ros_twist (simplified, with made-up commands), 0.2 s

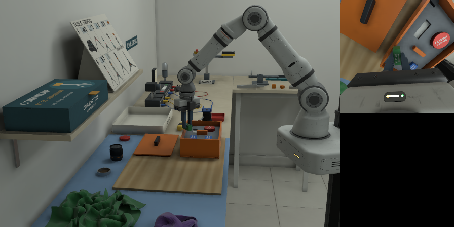R 547 -202 134, 0 1 -100, -93 -38 0, 19. Base. Camera 923 1564 743, -16 -94 -29, -98 17 -2

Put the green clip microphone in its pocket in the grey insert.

twist: {linear: {x: -0.045, y: -0.063, z: 0.004}, angular: {x: 0.00, y: 0.00, z: -0.69}}
gripper: {position: 0.000}
cmd_vel: {linear: {x: 0.000, y: 0.000}, angular: {z: 0.00}}
